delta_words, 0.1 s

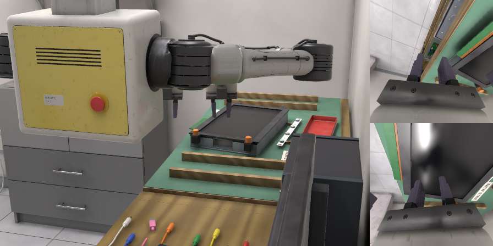R 107 478 1562, 0 100 0, 100 0 -4, 34. L -62 478 1568, 0 100 0, 100 0 -4, 34. Base. Camera 586, -1 31 95, 100 2 0

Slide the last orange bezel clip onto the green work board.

R right 0 tipaway 0 L right 0 tipaway 0 B501516432
